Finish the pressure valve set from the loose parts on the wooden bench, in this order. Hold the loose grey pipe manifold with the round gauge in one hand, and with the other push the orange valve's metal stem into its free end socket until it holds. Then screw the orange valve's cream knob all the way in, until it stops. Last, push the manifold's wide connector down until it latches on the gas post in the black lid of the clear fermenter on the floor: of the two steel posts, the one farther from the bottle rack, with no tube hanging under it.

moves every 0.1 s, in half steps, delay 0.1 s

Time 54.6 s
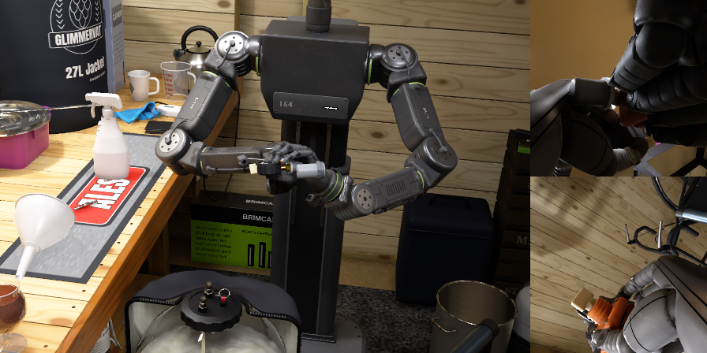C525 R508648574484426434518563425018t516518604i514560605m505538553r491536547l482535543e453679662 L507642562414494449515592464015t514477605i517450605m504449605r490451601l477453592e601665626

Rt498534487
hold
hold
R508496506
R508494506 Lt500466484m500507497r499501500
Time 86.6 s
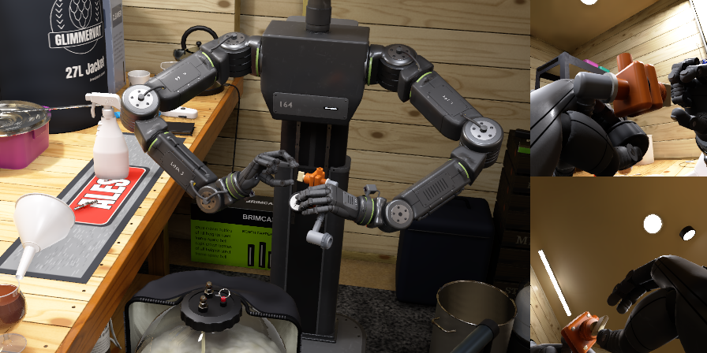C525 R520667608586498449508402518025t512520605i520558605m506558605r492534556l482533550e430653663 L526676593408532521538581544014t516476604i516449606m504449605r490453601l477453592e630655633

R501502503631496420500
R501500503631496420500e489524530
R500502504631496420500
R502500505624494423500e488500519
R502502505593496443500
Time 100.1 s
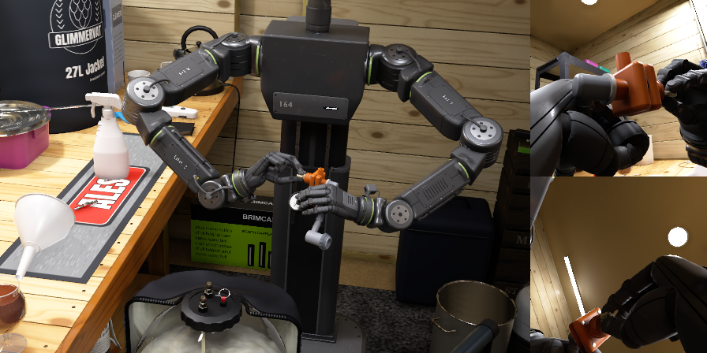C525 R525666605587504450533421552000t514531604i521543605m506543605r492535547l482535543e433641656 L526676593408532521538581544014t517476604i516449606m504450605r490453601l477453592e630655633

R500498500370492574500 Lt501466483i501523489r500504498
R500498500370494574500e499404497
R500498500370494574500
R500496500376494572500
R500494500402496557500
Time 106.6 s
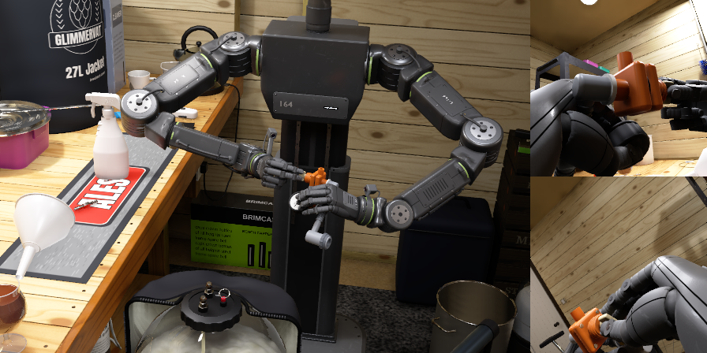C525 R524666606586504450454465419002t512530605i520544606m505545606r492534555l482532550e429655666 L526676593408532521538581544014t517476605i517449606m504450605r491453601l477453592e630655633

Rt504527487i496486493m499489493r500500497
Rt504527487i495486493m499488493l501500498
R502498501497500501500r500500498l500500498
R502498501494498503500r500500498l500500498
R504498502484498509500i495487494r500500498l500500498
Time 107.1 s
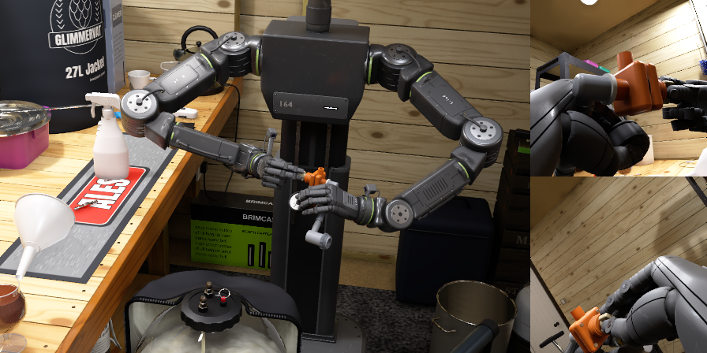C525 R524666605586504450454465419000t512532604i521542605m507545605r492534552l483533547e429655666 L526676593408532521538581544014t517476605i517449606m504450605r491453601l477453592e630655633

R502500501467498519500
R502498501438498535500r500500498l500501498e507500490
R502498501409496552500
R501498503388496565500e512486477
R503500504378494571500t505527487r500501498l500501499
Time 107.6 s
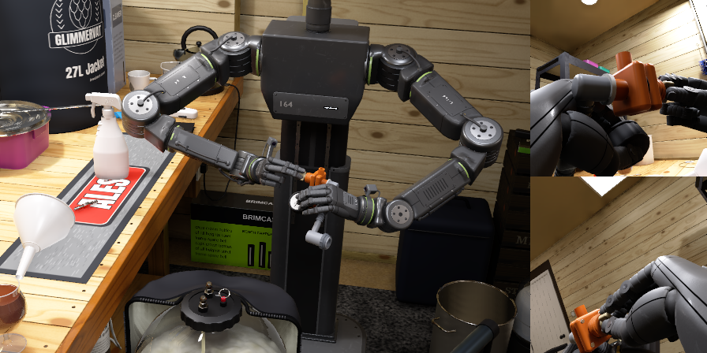C525 R524666605586503450465432435000t513532604i521542605m507545605r492534549l482533544e430655664 L526676593408532521538581544014t517476605i517449606m504450605r491453601l477453592e630655633

R503502504375494574500e515468467 Lt502466483
R503502504372494575500
R503502504372494575500e514450465
R501500503371494577500
R501500503372494575500
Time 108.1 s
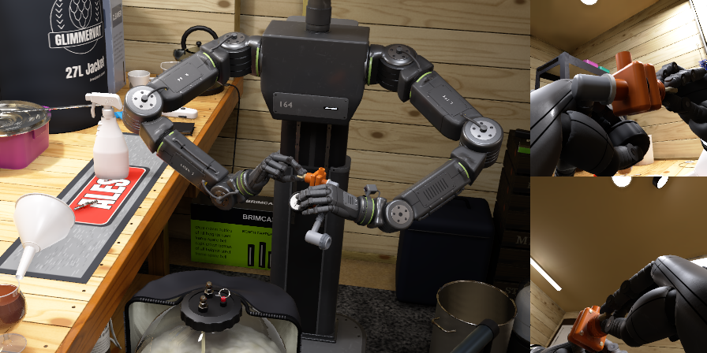C525 R525666605586503449509401509000t513532604i522542606m507545605r492534548l482534543e432648659 L526676593408532521538581544014t517476605i517449606m504450605r491453601l477453592e630655633

R500500500372494575500i494486493r500501499l500501499e507424474
R502500501372494575500
R500498500371494577500
R500498500371494577500e498412492
R500496500371494577500
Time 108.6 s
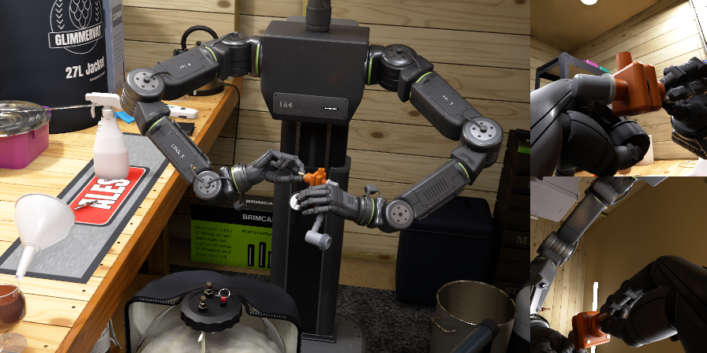C525 R525667606586504450546453575000t513532604i521542605m507545605r492535547l482535542e432634655 L526676593408532521538581544014t517476605i517449606m504450605r491453601l477453592e630655633

R499496502372494575500e497402505
R500496500376494572500
R500496500402494557500
R500496500432496539500
R499496502467498519500t506527486r499501500
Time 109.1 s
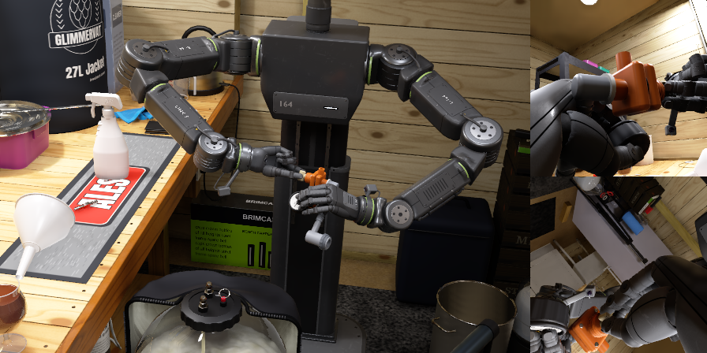C525 R525667606586504450546534582000t513532604i521542605m507545605r492535547l482535542e431621657 L526676593408532521538581544014t518476605i517449606m504450604r491454601l477453592e630655633

R499496502491500504500t504521491i495489495m498491495
R499498502503500499500t501507498i498496499m499497499r500501500
Rt500499500i501500500m500501500r501499500
Rt500498500i502500500m500501500
Rt500498500i501502500m500502500
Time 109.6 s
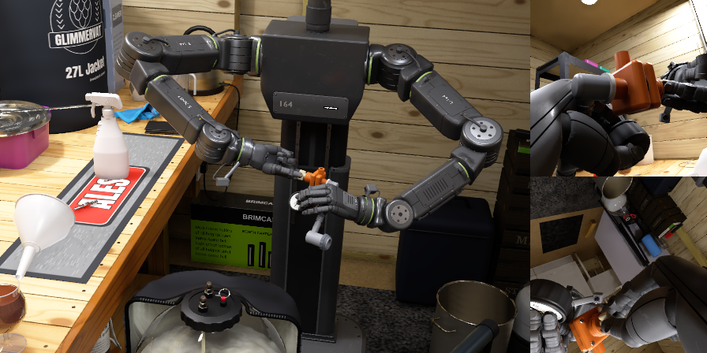C525 R524666605587504450543547577002t513531605i521544606m507546605r492536547l482535542e431618658 L526676593408532521539581544014t518476604i517449606m504450604r491454601l477453592e630655633

R501498503t500499500i501503500m500503500
Rt500496499i501509499m500506499r500500501l500500501
Rt500491499i501514498m500508500r499499503l500499503
Rt499493499i500516497m499507500r499501504l501497504
Rt499497500i499508499r500499505l500499504
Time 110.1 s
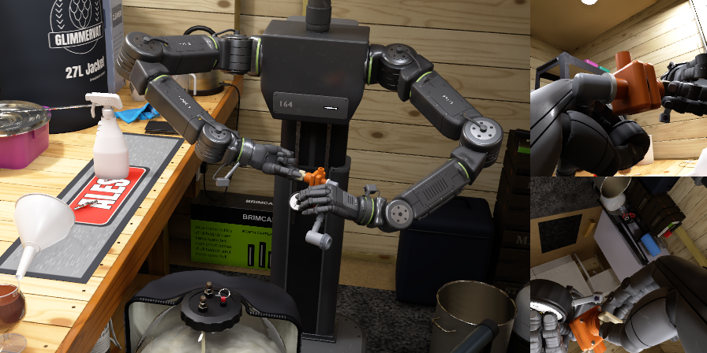C525 R524666605587504450543547577012t513525604i521549605m507551604r492535548l482535543e431618658 L526676593408532521538581544014t518476605i517449606m504450604r491454601l477453592e630655633

R500498504t500499500i498503501m499503500l500500502
R494498508i499500501m499503500r500500502l500500501
R485498512501500498500t500499500i499500501r500500503l501499503
R477498517505500496500
R473498517516502491500l500500501
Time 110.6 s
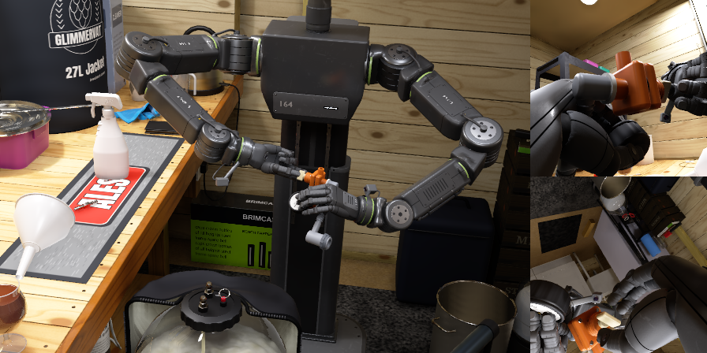C525 R523666606587504450543546578024t513521604i520558605m505558605r492534554l482533548e430618659 L526676593408532521538581544014t518476605i517449606m504450604r491454601l477453592e630655633

R478498516548502473500l500500501e491530504
R486500509582504453500e499554493
R495500504609504435500e510574481
R499500502624506428500 Lt500466483
R499498502630506422500
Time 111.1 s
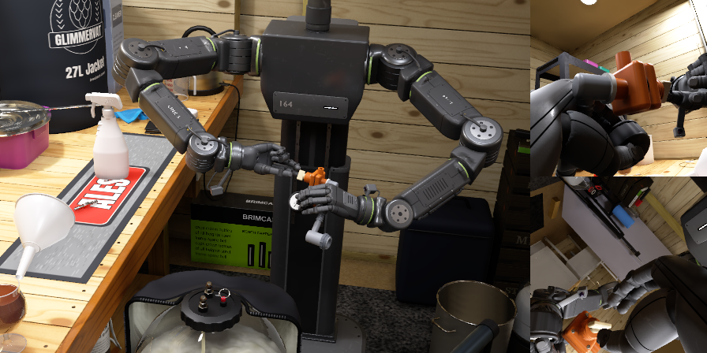C525 R520666608586504450550510586025t513521604i520558605m505558605r492534555l482533550e429624659 L526676593408532521539581544014t518476605i517449606m504450604r491454601l477453592e630655633

R499496502632506421500e509590496
R499498502632506421500e504602509
R499498502631506420500
R499500502632506421500
R497500501632506421500e492574532
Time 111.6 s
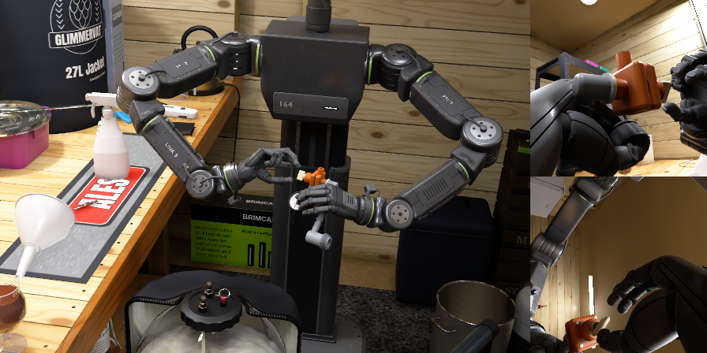C525 R520666608587504450531417546025t513521604i520558605m505558605r492534555l482533550e429644661 L526676593408532521539581544014t518476605i517449606m504450604r491454601l477453592e630655633

R499500502632506421500
R499500502632506421500e492550532
R501500503632506421500
R501500503634506422500e489528530
R500500504634506422500
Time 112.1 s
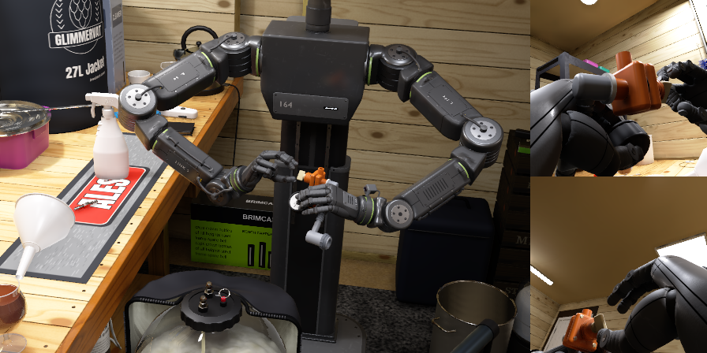C525 R520666608587504450487405471025t513521604i520558605m505558605r492534555l482533550e428653666 L526676593408532521538581544014t518476605i517449606m504450604r491454601l477453592e630655633

R502502505627506427500e488504519
R502502508594504446500
hold
R502502505525500486500
hold
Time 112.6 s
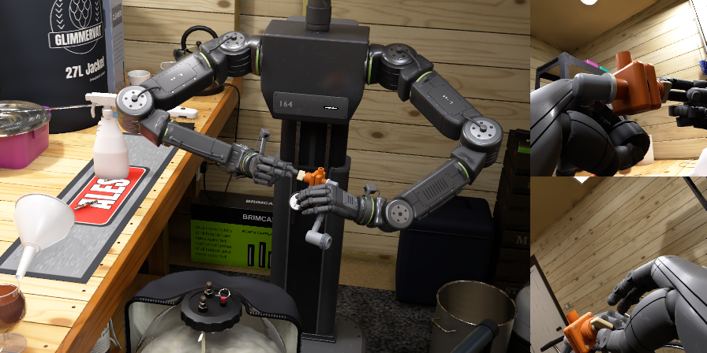C525 R520666608586504450455460420025t513521604i520558605m505558605r492534555l482533550e426654670 L526676593408532521538581544014t518476605i517449606m504450604r491454601l477453592e630655633

hold
hold
R501498503494500503500
R502498501490500506500
R509498496489500508500
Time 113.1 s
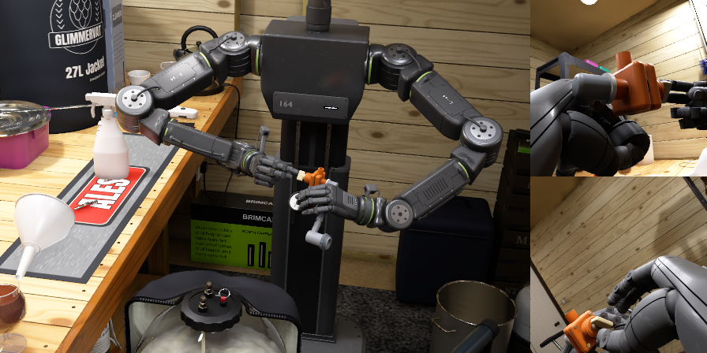C525 R520666608587504450455463419025t513521604i520558605m505558605r492534555l482533550e426654670 L526676593408532521538581544014t518476605i517449606m504450604r491454601l477453592e630655633

R518498491490500506500
R524498488
R524500488
R518500491
hold
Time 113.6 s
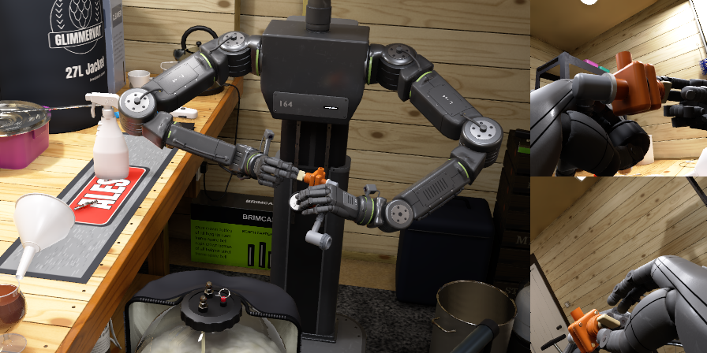C525 R523666606587504450456458421025t513521604i520558605m505558605r492534555l482533550e428656667 L526676593408532521538581544014t518476605i517449606m504450604r491454601l477453592e630655633

hold
Rt500502500i500497500m500498500
Rt500504500i500495500m500496500
Ri500495500m500496500
Rt500504500i500495500m500496500
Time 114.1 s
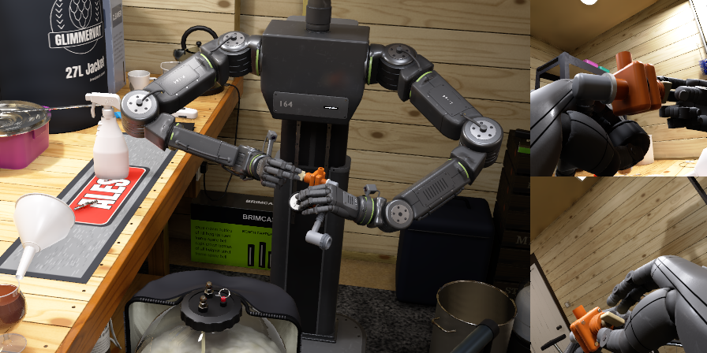C525 R524666605586504450456458421022t513522604i520556605m505557605r492534555l482533550e429656666 L526676593408532521538581544014t518476605i517449606m504450604r491454601l477453592e630655633

Ri500495500m500496500
Rt500503500i500495500m500496500
Rt500503500i500494499m500496500
Rt500503500i500494499m500495500
Rt500503500i500495500
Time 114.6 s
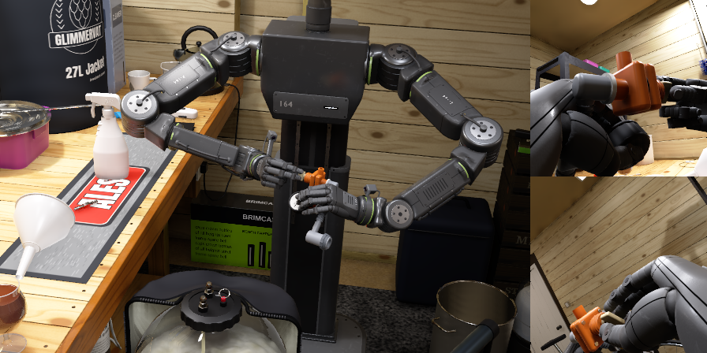C525 R524666605586504450456458421010t513527604i520548605m505551605r492534555l482533550e429656666 L526676593408532521538581544014t518476605i517449606m504450604r491454601l477453592e630655633

Rt500503500i500496500m500495500
Rt500504500i500497500m500495500
Rt500501500i500499500m500499500
Rt501510496i499495498m500496497r500500499l500500499
Rt502520492i497491496m499492495r500500497l500500498
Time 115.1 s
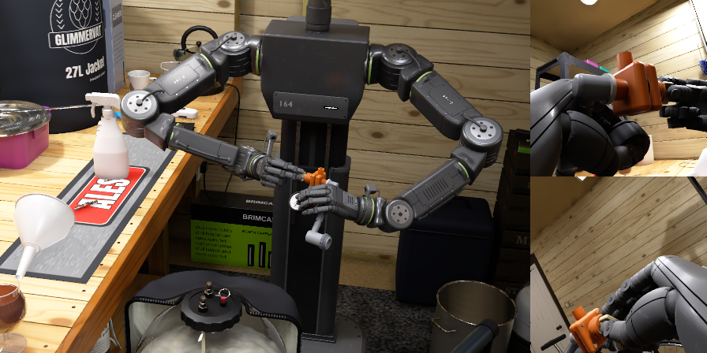C525 R524666605586504450456458421003t513529605i520543606m505546606r492534555l482533550e429656666 L526676593408532521538581544014t518476605i517449606m504450604r491454601l477453592e630655633

Rt503525488i496488494m499488493l501500498
R502500501l501500498
R502500501496498503500i498487494r500500498l501501498
R502500501484498509500i501485493r500500498l500500498
R502500501467498519500r500500498l500500498
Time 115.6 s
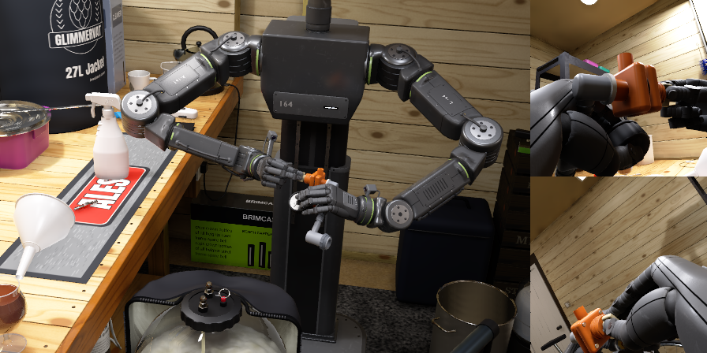C525 R525666605587504450456458421000t512532603i515544605m505544604r492534552l483533547e429656666 L526676593408532521538581544014t518476605i517449606m504450604r491454601l477453592e630655633

R502498501438498535500r499500498l500500498e507496488
R501498503412496551500
R501498503392496563500t502523489i498485493m499491495r500500498l500501498
R503500504382494569500e513474471
R503502504378494571500
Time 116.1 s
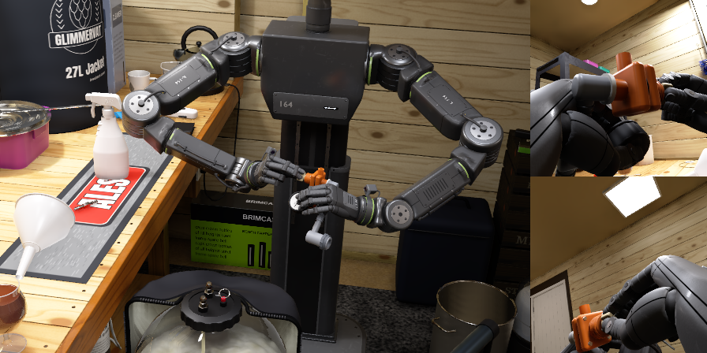C525 R525666605586504450475417450000t513532604i519544605m504544604r492534549l482534544e431655663 L526676593408532521538581544014t518476605i517449606m504450604r491454601l477453592e630655633

R503500504376494572500r500501499l500501499
R501500503376494572500e514450465 Lt499466483r500503499
R501500503376494572500
R500500500376494572500
R500498500376494572500r499501499e507428474
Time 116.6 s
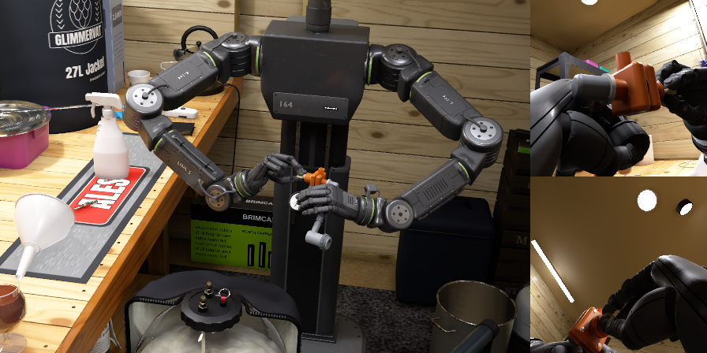C525 R525666605586504450515403519000t513532604i520543605m503544604r492535548l482535543e432648659 L526676593408532521538581544014t517476605i517449606m504450604r490454601l477453592e630655633

R500498500376494572500
R500498500376494572500
R500498500376494572500e498410490
R500496500376494572500
R500496500376494572500
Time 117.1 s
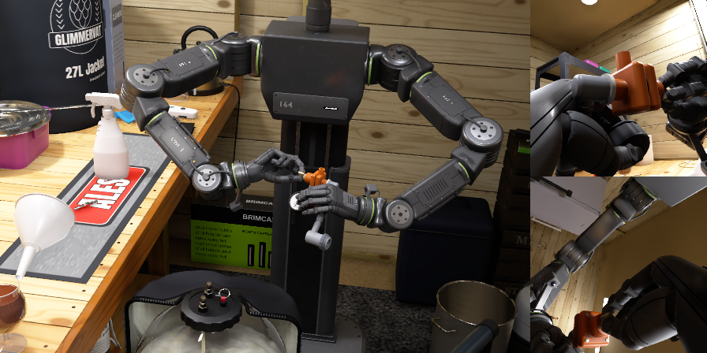C525 R525667605587504450549470582000t513532604i520543605m503544604r491536547l482535543e432631655 L526676593408532521538581544014t517476605i517449606m504450605r490453601l477453592e630655633

R500494500379494570500
R500494500405496556500t501523489r500501500
R500494500435498538500
R499496502468498517500t499523489m501493496
R499498502493500505500t499518492i497488495m501495497e503488499
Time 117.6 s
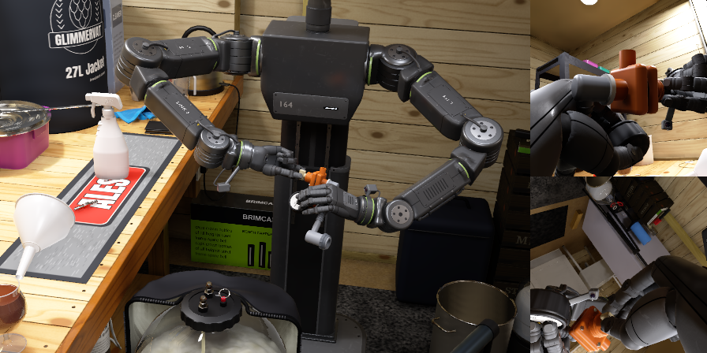C525 R525666605587504450544540580000t514532604i520544606m503543604r491536547l482535543e431620657 L526676593408532521538581544014t517476604i517449606m504450605r490453601l477453592e630655633

R499498502503500499500t500506498i499496498m500498499
Rt500499500i500501500m499500500
Rt500499500m499501500
Rt500498500i500502500m499502500
Rt500498500i500502500m499503500
